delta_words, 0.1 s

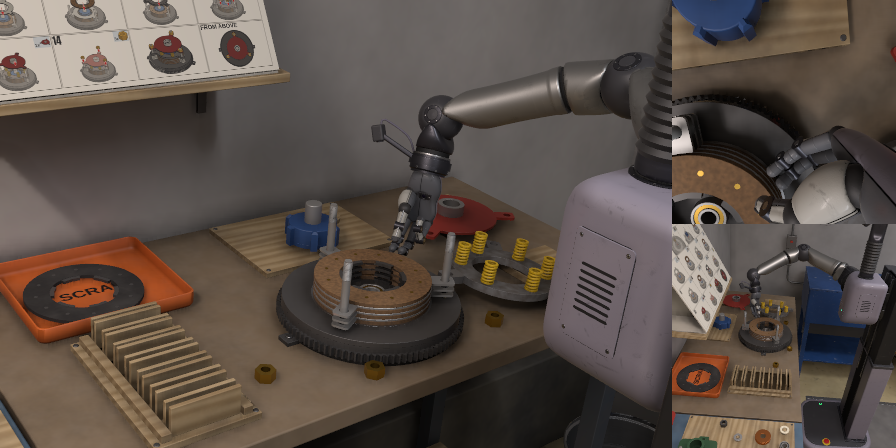R 140 594 1259, -35 50 -79, 20 86 46, 16, tips 13 25 104, 20 54 105, 5 53 105, -8 34 55. Base. Camera 676, 3 41 91, 100 -8 0

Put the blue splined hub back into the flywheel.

R right 1 up 16 away 4 tipaway 2 tipright 1 open 2t500498500i500502500m500502500r500500500
